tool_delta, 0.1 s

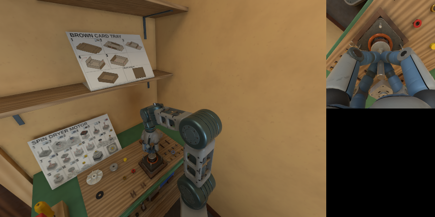R -69 567 482, 0 100 0, -68 0 74, 6, tips 0 -12 157, 13 0 157, 0 13 157, -13 0 157. Base. Camera 731, 0 50 87, 100 0 0

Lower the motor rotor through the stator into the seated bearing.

R501499504500500500494t500513493i479500487m500478487r522500487 B500500500
